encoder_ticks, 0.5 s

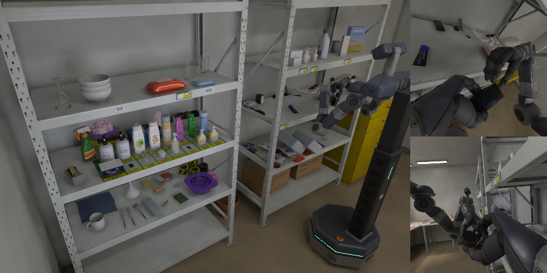R joints 33 42 -28 85 113 -104 -16, 399 -96 212, -56 64 -52, 40 76 52, 44, tips 15 18 124, 23 77 125, 6 76 125, -10 40 66, -21 39 60. L joints 24 37 -45 118 61 -90 70, 372 -50 170, -41 -76 -51, -90 26 34, 40, tips 16 -19 124, 23 -74 125, 7 -74 125, -10 -43 56, -22 -41 51. Torso joints 745. Base. Camera -821 1923 942, 74 -48 -47, -54 -84 0
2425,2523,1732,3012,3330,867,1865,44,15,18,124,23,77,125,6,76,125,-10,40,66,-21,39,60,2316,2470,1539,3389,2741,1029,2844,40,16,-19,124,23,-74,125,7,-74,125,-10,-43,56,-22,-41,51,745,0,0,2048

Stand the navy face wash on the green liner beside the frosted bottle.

2425,2454,1709,3077,3296,893,1860,44,15,18,124,23,77,125,6,77,125,-10,41,66,-21,39,59,2316,2471,1539,3388,2741,1029,2845,25,20,-57,111,21,-53,119,6,-55,118,-10,-42,56,-21,-41,51,745,0,0,2048
